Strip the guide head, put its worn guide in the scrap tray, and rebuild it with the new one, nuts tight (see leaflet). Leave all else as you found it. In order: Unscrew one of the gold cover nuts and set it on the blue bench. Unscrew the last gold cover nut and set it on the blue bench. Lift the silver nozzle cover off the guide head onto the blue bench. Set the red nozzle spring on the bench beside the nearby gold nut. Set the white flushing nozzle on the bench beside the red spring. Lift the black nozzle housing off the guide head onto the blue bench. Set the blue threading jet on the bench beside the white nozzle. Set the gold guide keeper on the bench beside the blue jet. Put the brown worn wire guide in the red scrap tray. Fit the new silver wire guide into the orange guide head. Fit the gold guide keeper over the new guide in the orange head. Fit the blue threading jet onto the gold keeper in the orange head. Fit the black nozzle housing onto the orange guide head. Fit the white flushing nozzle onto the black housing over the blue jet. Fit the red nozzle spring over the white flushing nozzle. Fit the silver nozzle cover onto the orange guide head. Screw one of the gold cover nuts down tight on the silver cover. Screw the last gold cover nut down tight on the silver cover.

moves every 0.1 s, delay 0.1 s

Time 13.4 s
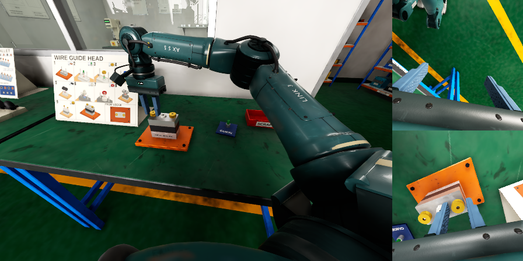C537 R461560356501600500409500541032e532516333 L387530238500600500412500453110e406492167 E472537

R500500500500562501500
R501500500500562501500
R501500500500561500500e500491496
R500500500500561500500
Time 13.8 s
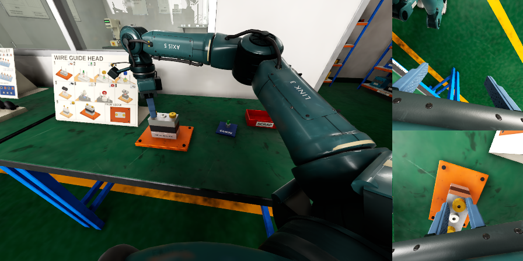C537 R462560356500600500475500597032e532513332 L387531238500600500412500453110e406492167 E472537

R499499501500562500500
R500500501500562500500
R500500500500562500500
R500500499500562500500e500490495
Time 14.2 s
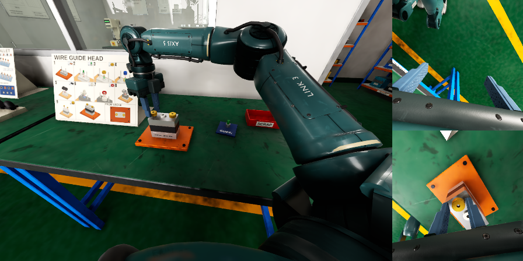C537 R461560357500600500560500580032e532510331 L387530238500600500412500453110e406492167 E472537

R500500500500562500500
R500500501500561500500
R500500501500561500500
R501499500500562500500
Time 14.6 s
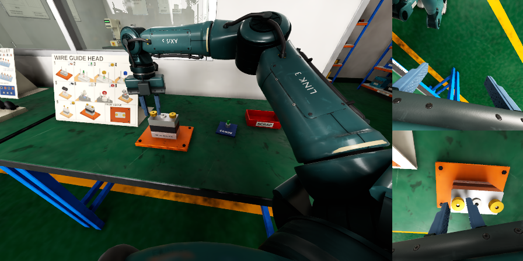C537 R461560357500600500600500504032e531506329 L387531238500600500412500453110e406492167 E472537

R500500500500562500500e498488492
R500500500500562500500
R500500500500562500500
R501500500500561500500
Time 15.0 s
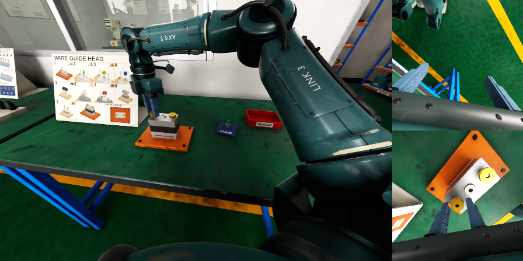C537 R461560356500600500565500424032e530502326 L387531238500600500412500453110e406492167 E472537

R500500501500557500468
R500499500500537500500
hold
R500500499500502500500
